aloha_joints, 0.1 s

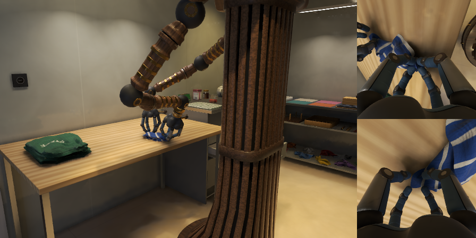R joints 18 64 -109 65 72 -63 -21, 711 -47 828, 0 0 -100, 23 97 0, 48, tips 0 -34 179, 34 0 179, 0 33 179, -33 0 179. L joints 44 40 -126 109 3 -83 134, 487 1 835, 47 0 -88, -63 -71 -33, 7, tips 0 15 174, 15 1 173, 0 -12 173, -15 0 173. Torso joints 544. Base. Camera -670 1101 1319, 68 -70 -22, -72 -69 0
[0.770, 0.705, -2.199, 1.909, 0.060, -1.440, 2.339, 0.03, 0.000, 0.015, 0.174, 0.015, 0.001, 0.173, 0.000, -0.012, 0.173, -0.015, 0.000, 0.173, 0.311, 1.112, -1.901, 1.127, 1.253, -1.096, -0.372, 0.24, 0.000, -0.034, 0.179, 0.034, 0.000, 0.179, 0.000, 0.033, 0.179, -0.033, 0.000, 0.179, 0.544, 0.000, 0.000, 0.000]

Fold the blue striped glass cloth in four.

[0.770, 0.704, -2.199, 1.909, 0.060, -1.441, 2.339, 0.00, 0.000, -0.006, 0.159, -0.016, 0.000, 0.150, 0.000, 0.018, 0.149, 0.016, 0.000, 0.151, 0.307, 1.109, -1.901, 1.119, 1.253, -1.094, -0.375, 0.24, 0.000, -0.033, 0.179, 0.034, 0.000, 0.179, 0.000, 0.034, 0.179, -0.034, 0.000, 0.179, 0.544, 0.000, 0.000, 0.000]
